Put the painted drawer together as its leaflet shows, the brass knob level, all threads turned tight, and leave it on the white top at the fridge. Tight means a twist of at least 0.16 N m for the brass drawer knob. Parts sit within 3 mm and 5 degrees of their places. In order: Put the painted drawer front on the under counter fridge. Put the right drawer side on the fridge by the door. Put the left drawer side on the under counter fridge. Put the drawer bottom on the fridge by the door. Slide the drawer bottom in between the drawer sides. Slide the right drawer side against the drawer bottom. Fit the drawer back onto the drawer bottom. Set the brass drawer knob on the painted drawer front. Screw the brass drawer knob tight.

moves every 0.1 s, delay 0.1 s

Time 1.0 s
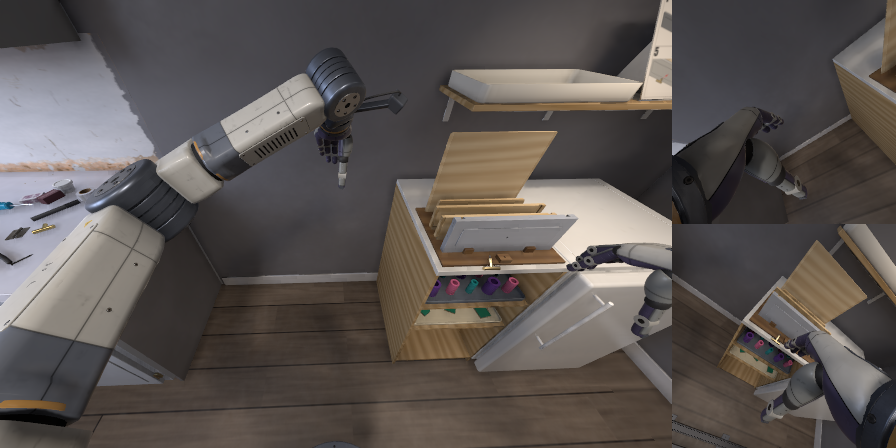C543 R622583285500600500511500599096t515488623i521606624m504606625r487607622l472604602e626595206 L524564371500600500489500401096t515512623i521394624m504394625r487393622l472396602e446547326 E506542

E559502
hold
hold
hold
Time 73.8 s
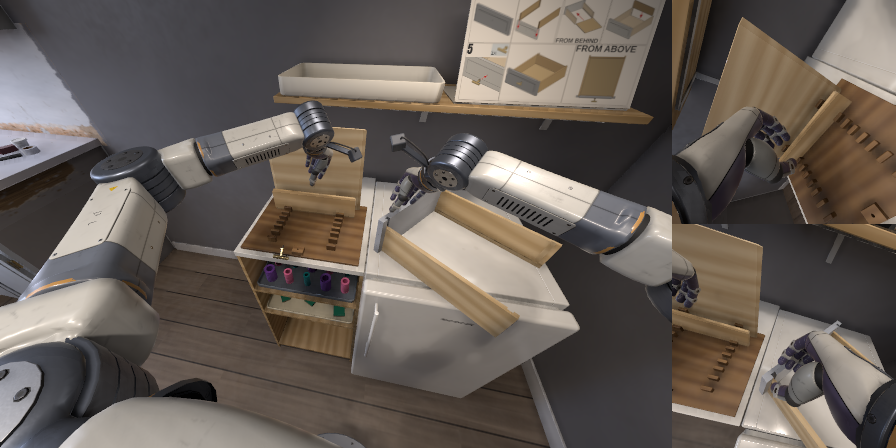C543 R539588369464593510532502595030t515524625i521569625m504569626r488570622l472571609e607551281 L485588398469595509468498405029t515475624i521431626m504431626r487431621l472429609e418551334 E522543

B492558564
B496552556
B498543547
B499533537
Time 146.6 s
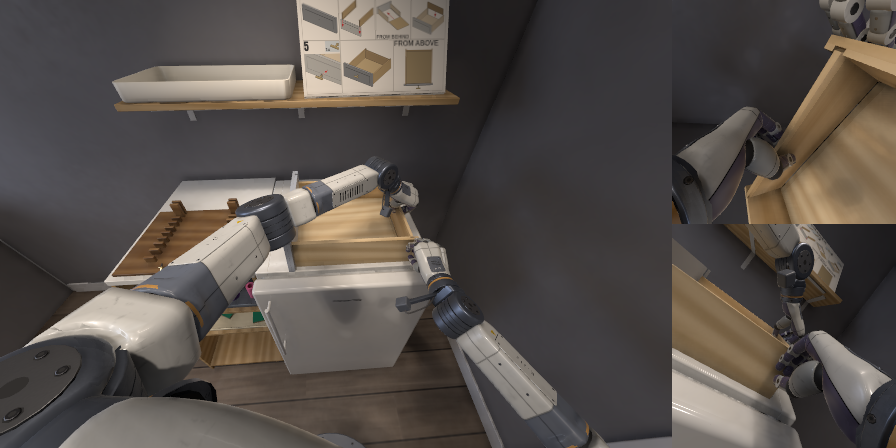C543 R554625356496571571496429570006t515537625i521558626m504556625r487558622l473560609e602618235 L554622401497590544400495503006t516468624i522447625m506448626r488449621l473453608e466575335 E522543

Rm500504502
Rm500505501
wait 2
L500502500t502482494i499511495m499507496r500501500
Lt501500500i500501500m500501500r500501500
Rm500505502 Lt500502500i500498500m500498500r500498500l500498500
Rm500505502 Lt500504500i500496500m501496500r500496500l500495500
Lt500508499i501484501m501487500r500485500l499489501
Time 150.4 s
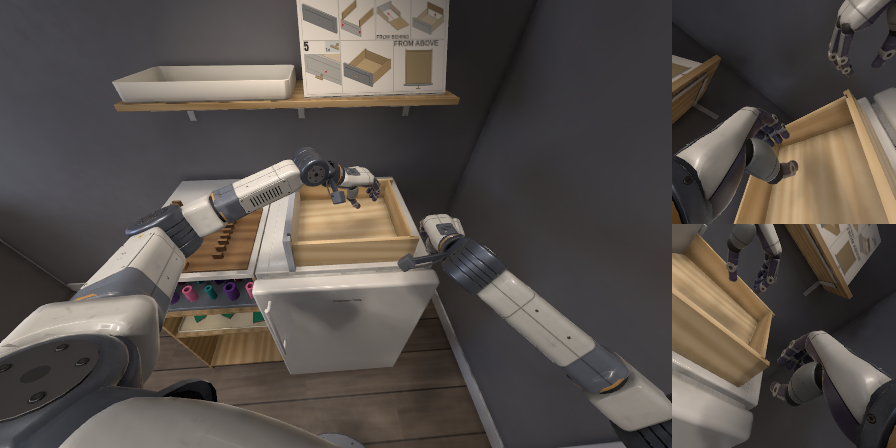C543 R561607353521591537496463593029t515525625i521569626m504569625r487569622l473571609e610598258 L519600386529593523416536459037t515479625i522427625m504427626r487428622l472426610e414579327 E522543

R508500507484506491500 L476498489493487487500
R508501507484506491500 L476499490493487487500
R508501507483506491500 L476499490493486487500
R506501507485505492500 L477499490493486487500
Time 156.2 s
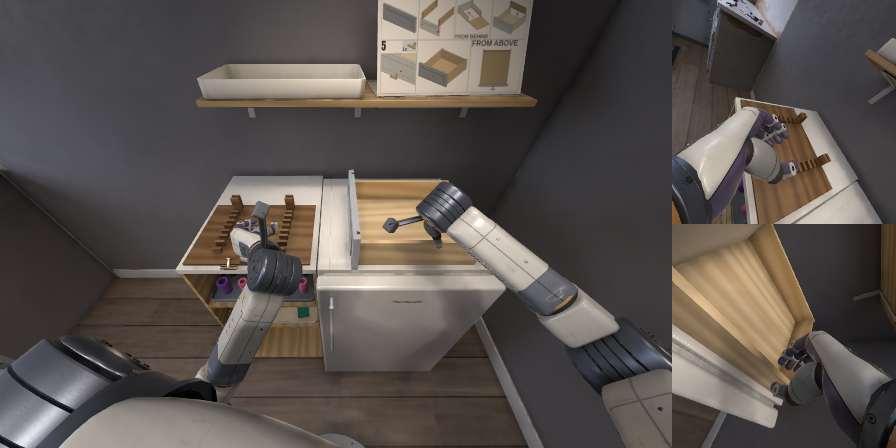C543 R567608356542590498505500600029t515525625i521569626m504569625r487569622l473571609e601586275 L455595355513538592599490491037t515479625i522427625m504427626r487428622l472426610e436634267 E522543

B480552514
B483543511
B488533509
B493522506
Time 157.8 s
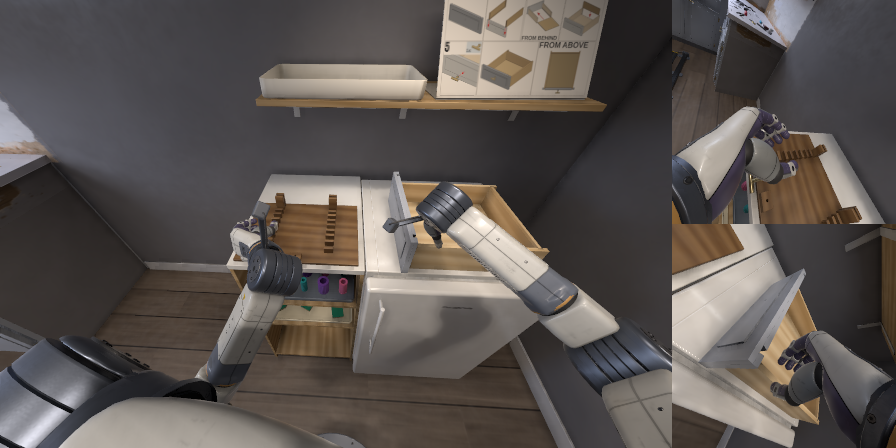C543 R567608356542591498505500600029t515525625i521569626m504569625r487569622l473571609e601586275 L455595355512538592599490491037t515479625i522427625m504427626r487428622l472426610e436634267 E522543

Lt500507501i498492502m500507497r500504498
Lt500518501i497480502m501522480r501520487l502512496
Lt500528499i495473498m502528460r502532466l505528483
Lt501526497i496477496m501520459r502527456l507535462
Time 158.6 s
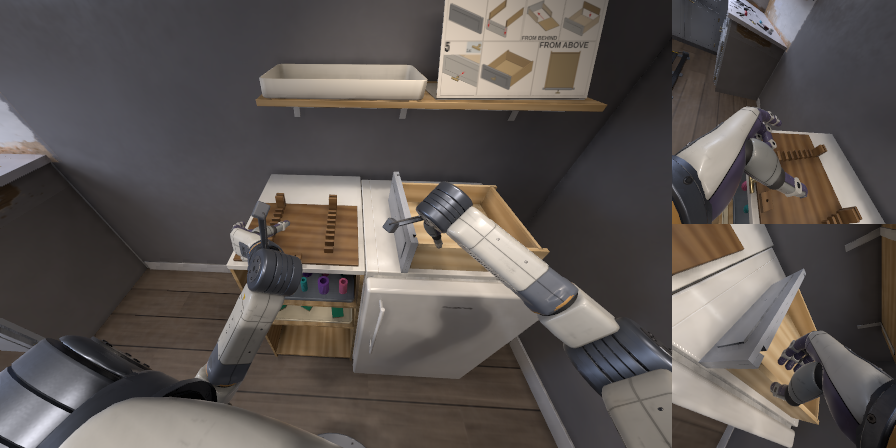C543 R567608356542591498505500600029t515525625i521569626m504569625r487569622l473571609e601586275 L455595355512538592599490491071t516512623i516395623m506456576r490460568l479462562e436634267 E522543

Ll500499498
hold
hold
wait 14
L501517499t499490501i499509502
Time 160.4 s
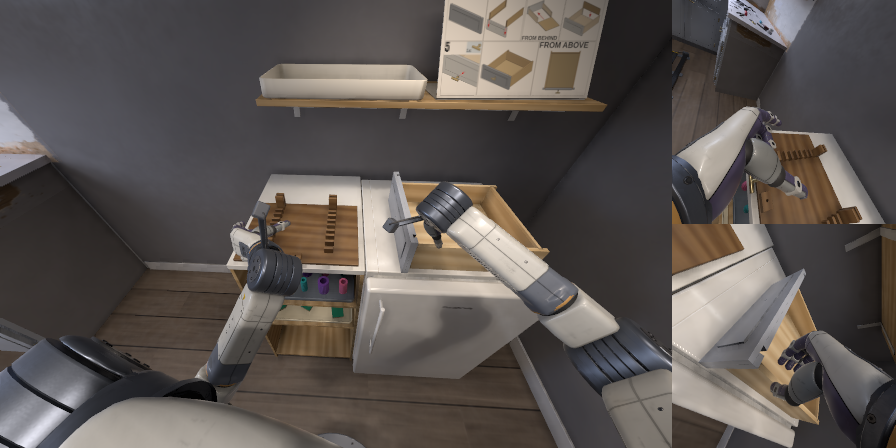C543 R567608356542591498505500600029t515525625i521569626m504569625r487569622l473571609e601586275 L455595355512538592599490491071t515512623i516395623m506456575r490460566l479461560e436634267 E522543

L501534497t499484501i499519502
L501543496t500485501e483499465
L501542496t500494500i500503500e483497470
L502543497t501488500i501510500m500500498r500500499l500500499e486496473
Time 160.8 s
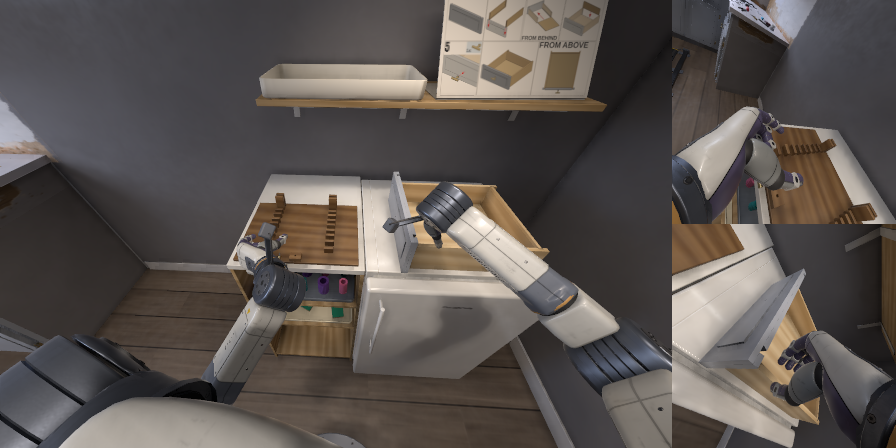C543 R567608356542591498505500600029t515525625i521569626m504569625r487569622l473571609e601586276 L455610354512538592599490491047t515496624i515412625m506456575r490460566l479461560e430634255 E522543

L502543497t500498500i500501500m500500499e490496476
L502540497t501488500i501512500m500500499r500500498l500500499e492496481
L501535498t500502500i500497500m500500501r500500501l501500500e494497485
L500527499r500500501e496498490
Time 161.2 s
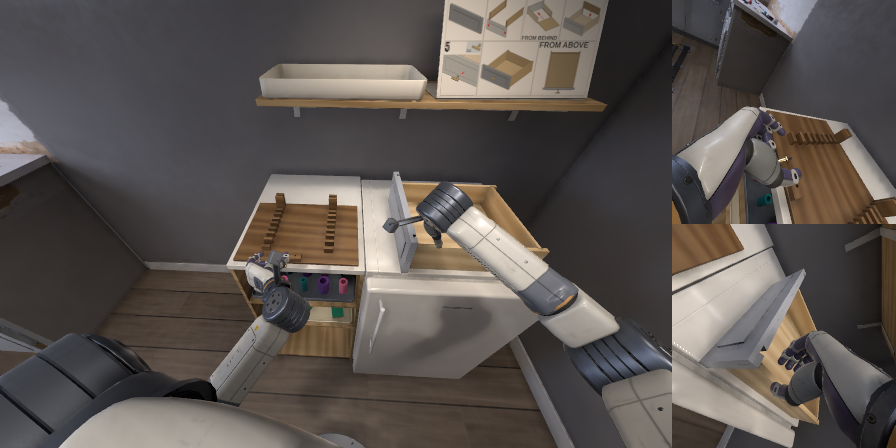C543 R567608356542591498505500600029t515525625i521569626m504569625r487569622l473571609e601586275 L456626353512538592599490491035t516488625i516419626m506456573r490460565l479461559e427633246 E522543

L500517500l500500501
L500509500
hold
hold
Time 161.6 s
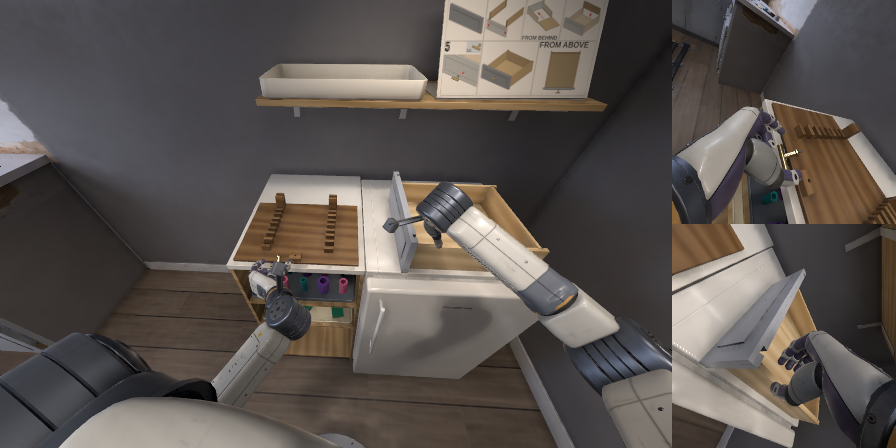C543 R567608356542591498505500600029t515525625i521569626m504569625r487569622l473571609e601586275 L456631353512538592599490491043t515493624i515414626m506456574r490460566l478461560e426632244 E522543

hold
hold
hold
L501499501
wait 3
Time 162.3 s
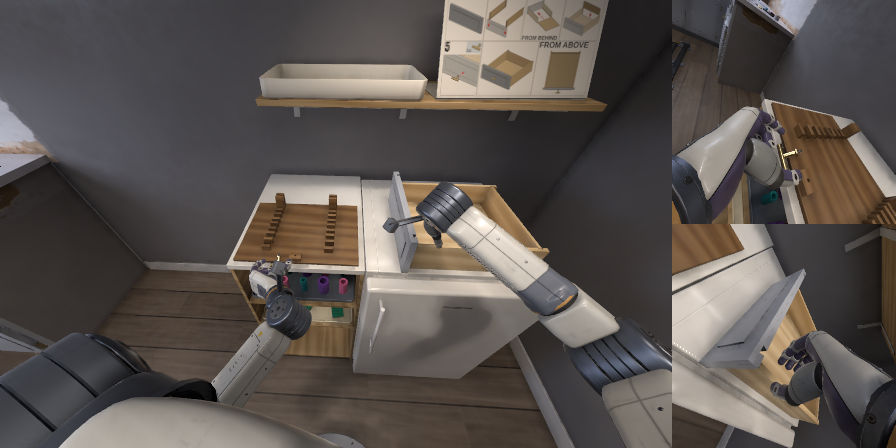C543 R567608356542591498505500600029t515525625i521569626m504569625r487569622l473571609e601586275 L456630353512538592599490491043t515493624i515414626m506456574r490460566l478461560e426633245 E522543

L500504502497499502500
L501507504495499505500
L501508505493499506500
L501508505493499506500
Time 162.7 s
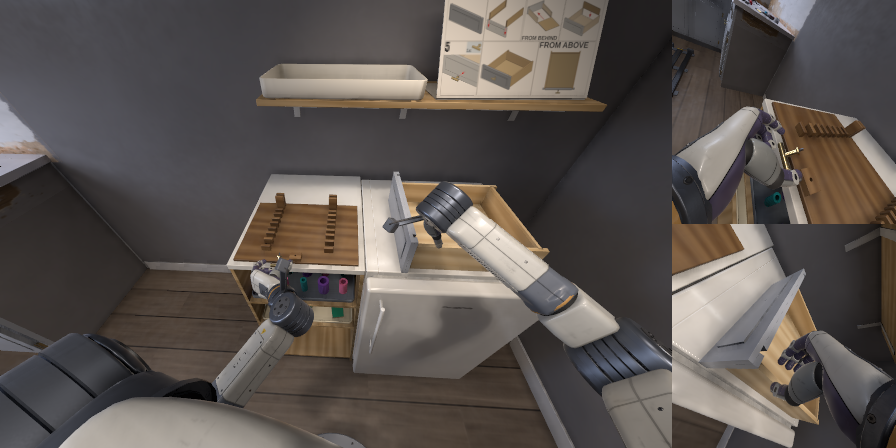C543 R567608356542591498505500600029t515525625i521569626m504569625r487569622l473571609e601586275 L456633354509544589600495492043t515493624i515414626m506456574r490460566l478461560e428633247 E522543

L501508504495499505500
L501508503496499504500
L500508502
L500508501
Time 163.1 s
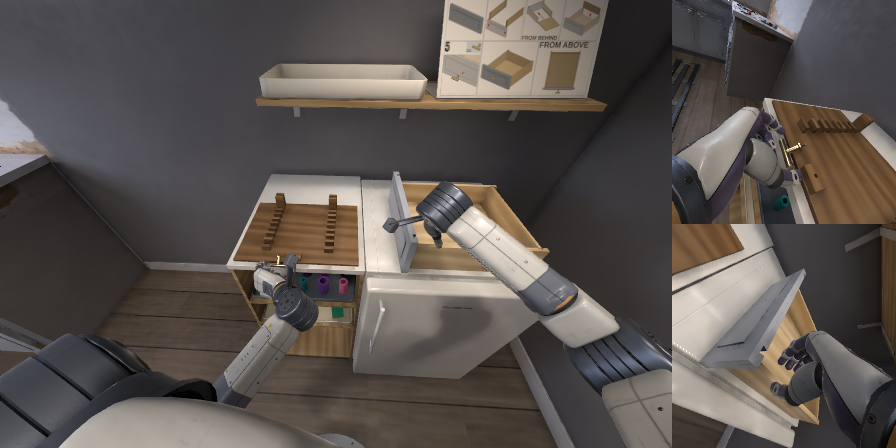C543 R567608356542591498505500600029t515525625i521569626m504569625r487569622l473571609e601586275 L456636355506550587600500494043t515493624i515414626m506456574r490460566l478461560e431634249 E522543

L500506500
L500503500e497499501
L500502500
Lt499500500
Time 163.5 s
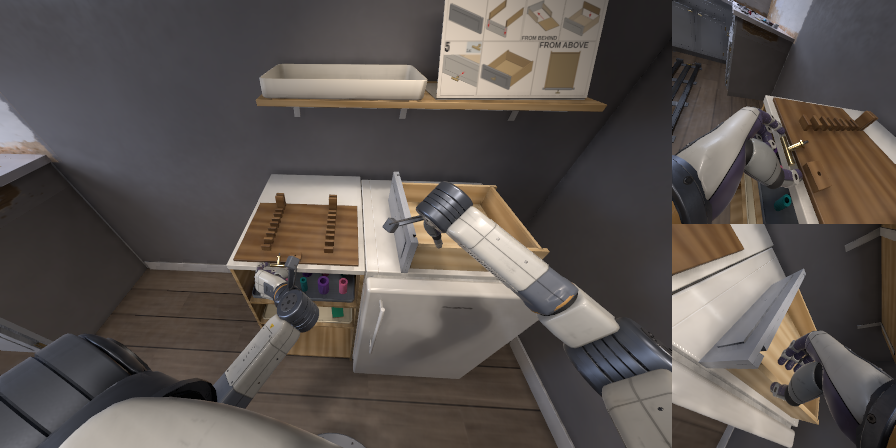C543 R567608356542591498505500600029t515525625i521569626m504569625r487569622l473571609e601586276 L456638356506550587600500494043t516493624i516414626m506456574r490460566l478461560e430634249 E522543

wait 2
Lt499488500i499511500
Lt499489500
Lt499490500
Lt499498499i500503499l501500499
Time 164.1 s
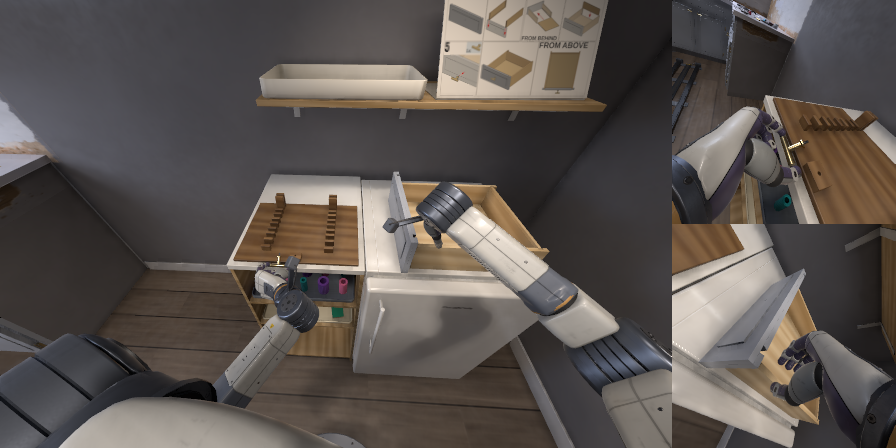C543 R567608356542591498505500600029t515525625i521569626m504569625r487569622l473571609e601587276 L456638356505550587600500494031t516484625i516421626m506456574r490460566l478461560e430634249 E522543

Lt499492499i500509499m500500498r500500498l501500498
Lt500486497i501515497m500500497r500500497l501500497
Lt500485497i501516497m500500497r500500497
Lt500482497i501518497m500500497r500500497l501500497
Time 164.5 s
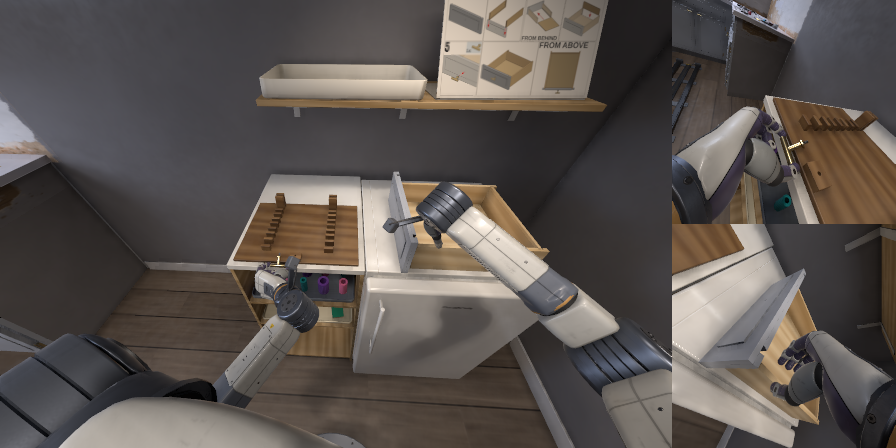C543 R567608356542591498505500600029t515525625i521569626m504569625r487569622l473571609e601586276 L456638356506550587600500494028t516483624i516423625m506456572r490460564l479461558e430634249 E522543

Lm500500497r500500497
Lm500500497r500500497l500500498
Lm500500497r500500497l500500498
L500500500
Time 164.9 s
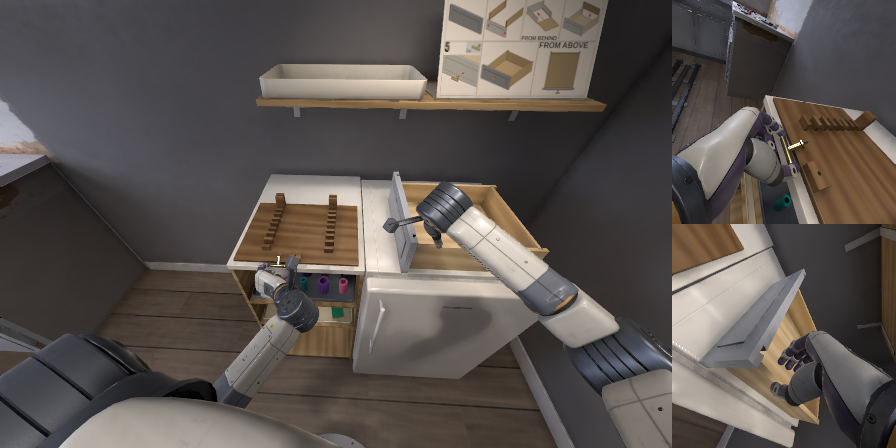C543 R567608356542591498505500600029t515525625i521569626m504569625r487569622l473571609e601586276 L456638356506550587600500494028t516482624i516423625m506456568r490460561l479460555e430634249 E522543

L500495500499500500500m500500497r500499497l500499498
L500488501499501501500
L500480503499504502500m500500497l500499498
L501475505498508503500
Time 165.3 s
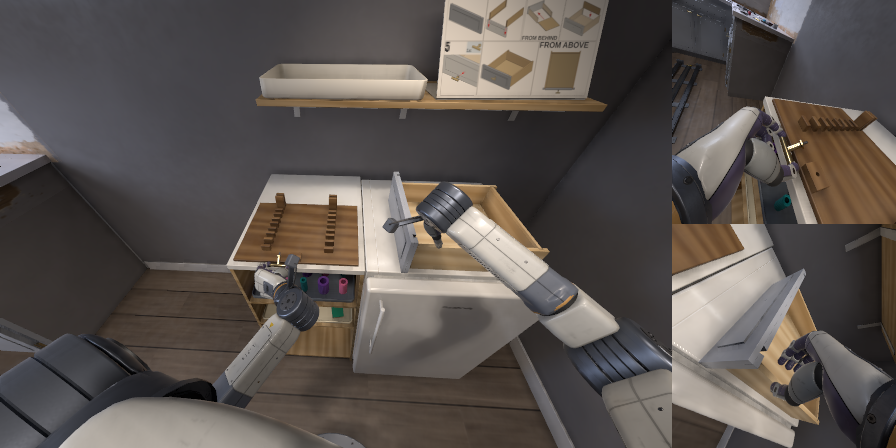C543 R567608356542591498505500600029t515525625i521569626m504569625r487569622l473571609e601586275 L457635356506551586600501493028t515482624i515423625m506456565r490459558l478460553e430634250 E522543

L502470508497512504500m500499498r500499499l500499499e484496517
L504466511495515505500e481495523
L506465513495517506500e481494528
L509467514495518506500t502483497r499499499e484493530
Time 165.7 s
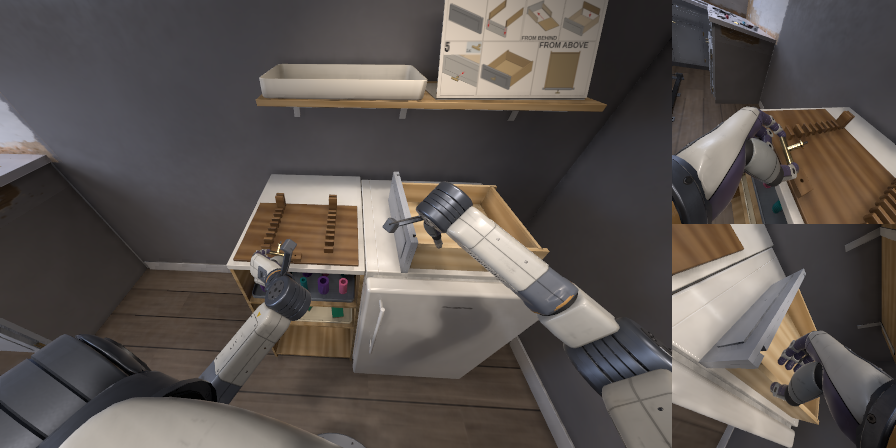C543 R567608356542591498505500600029t515525625i521569626m504569625r487569622l473571609e601586275 L458623359518556581597506475028t515482624i515423625m506455563r490459557l478459551e423632259 E522543

L515475514494518506500e488493532
L522481516494518506500e494492533
L528487517495518506500e499493534
L532491518495518506500e502493534
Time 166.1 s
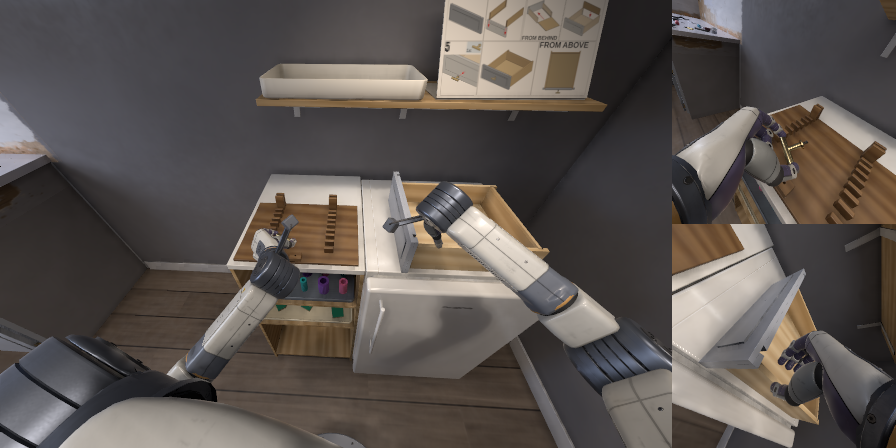C543 R567608356542591498505500600029t515525625i521569626m504569625r487569622l473571609e601587275 L466614365532564570586511451028t515482624i515423625m506455563r490458556l478458551e420629273 E522543

L534493518494518506500
L534493518494518506500
L534494518495519506500
L533495518495519506500
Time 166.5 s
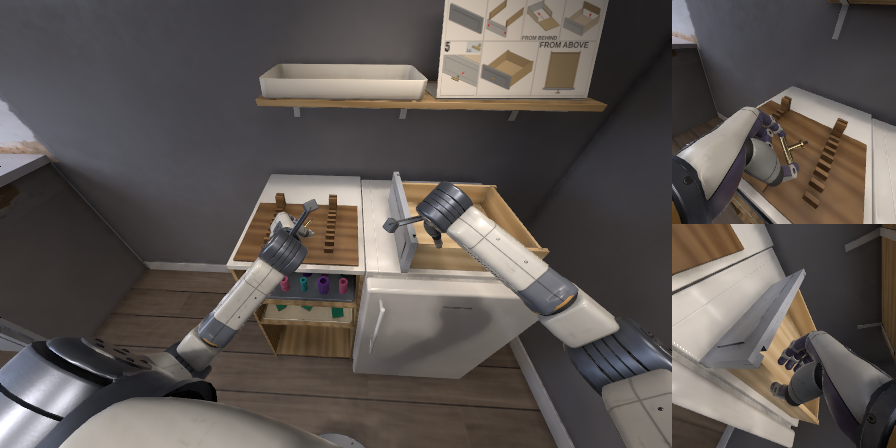C543 R567608356542591498505500600029t515525625i521569626m504569625r487569622l473571609e601586275 L480611372542573555570513430028t515482624i515423625m506455563r490458556l478458551e423626286 E522543

L533496519495518506500
L533499520494518506500
L533502521494518506500e510485531
L533504522494518506500
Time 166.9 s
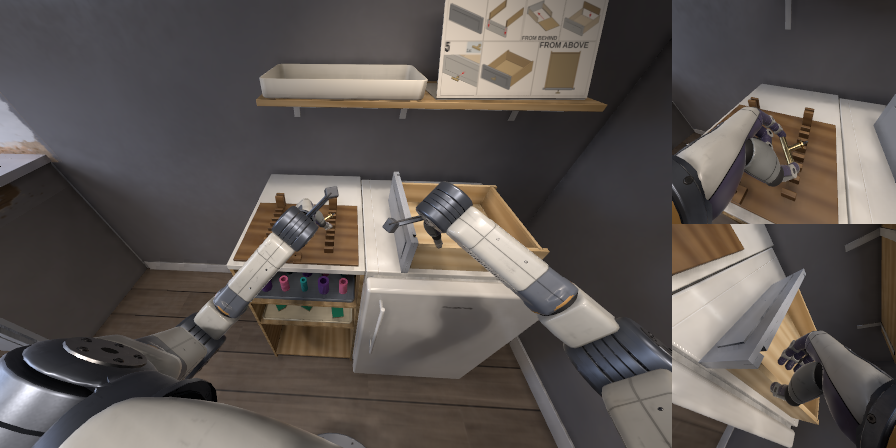C543 R567608356542591498505500600029t515525625i521569626m504569625r487569622l473571609e601586275 L494610379547580537548512413028t516482624i515423625m506455563r490458556l478458551e428621299 E522543

L533505523495518506500
L533505522495518506500
L534506522495518506500
L533506522494518506500
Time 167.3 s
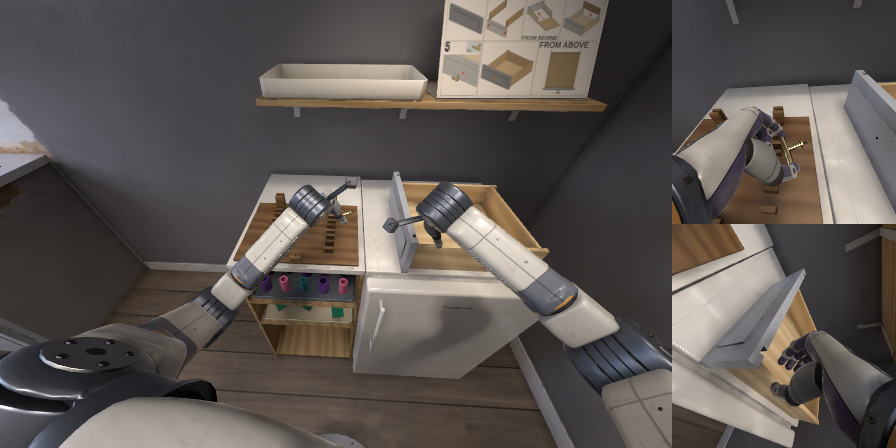C543 R567608356542591498505500600029t515525625i521569626m504569625r487569622l473571609e601586275 L507613387546587519524508403028t516482624i515423625m506455563r490458556l478458551e435614311 E522543

L533506521495518506500
L532506519495516505500
L531508515496512504500
L530509510498508503500
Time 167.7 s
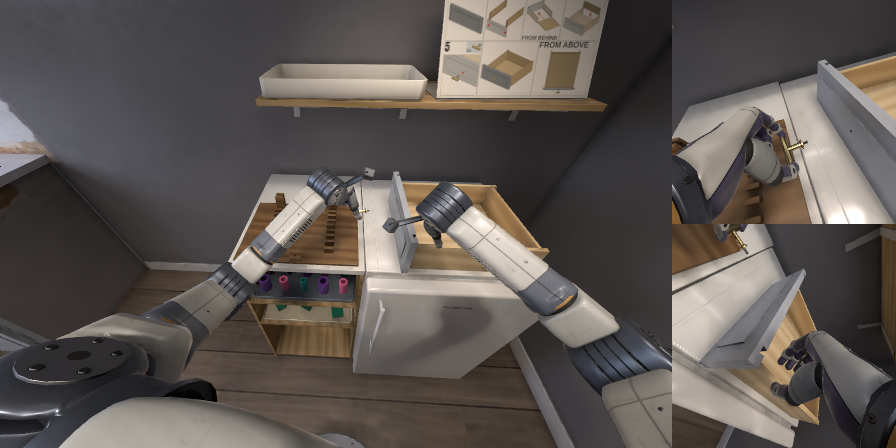C543 R567608356542591498505500600029t515525625i521569626m504569625r487569622l473571609e601586275 L521615395541591501500501400028t516482624i515423625m506455563r490458556l478458551e445606320 E522543

L527510504499504501500
L525510501500502500500
L522510499
L520509498
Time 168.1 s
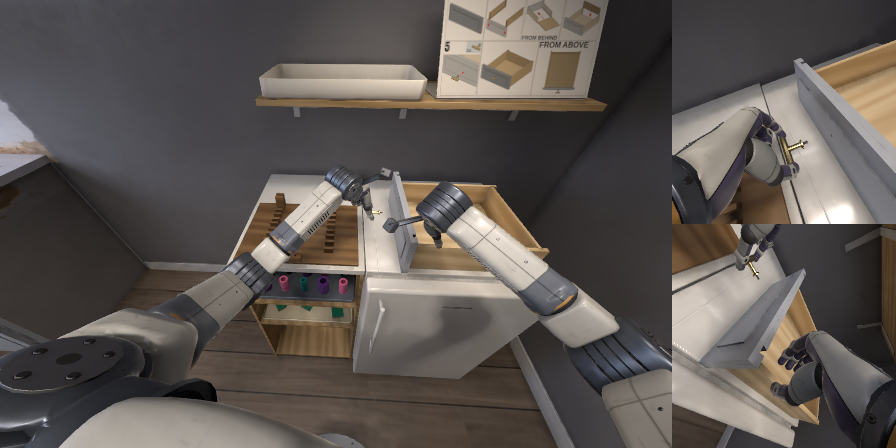C543 R567608356542591498505500600029t515525625i521569626m504569625r487569622l473571609e601586275 L531619396539592497493500400028t516482624i515423625m506455563r490458556l478458551e453605321 E522543

L514506499
L510504499
L505502500
hold
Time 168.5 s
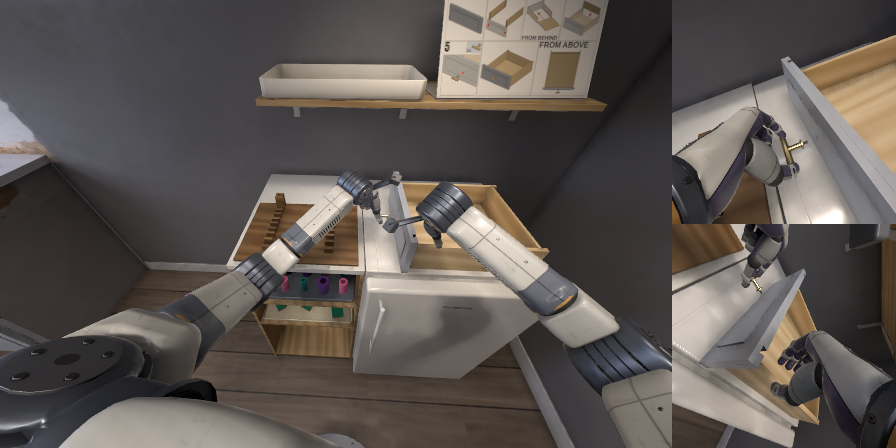C543 R567608356542591498505500600029t515525625i521569626m504569625r487569622l473571609e601586275 L537622396539592497493500400028t516482624i515423625m506455563r490458556l478458551e457605321 E522543

hold
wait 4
L499500499
hold
hold
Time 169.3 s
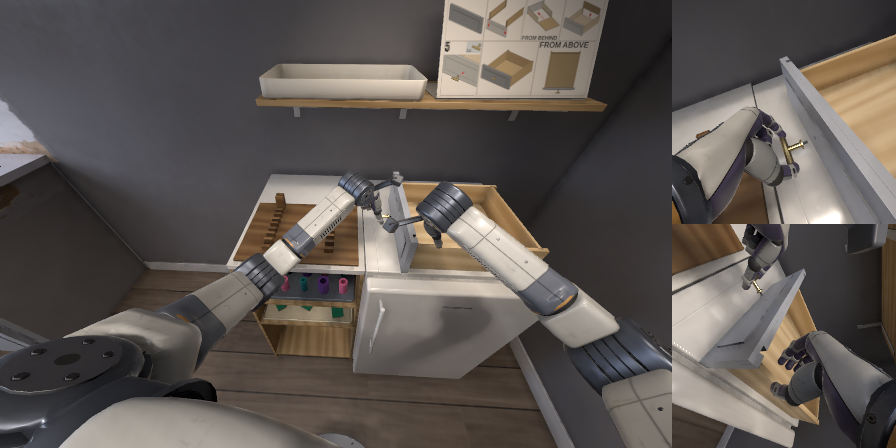C543 R567608356542591498505500600029t515525625i521569626m504569625r487569622l473571609e601586275 L537622396539592497494500400028t516482624i515423625m506455563r490458556l478458551e457606321 E522543

hold
L504499500500499500500
L506499500500498500500
L507499500t500483497r500499500
L504500500
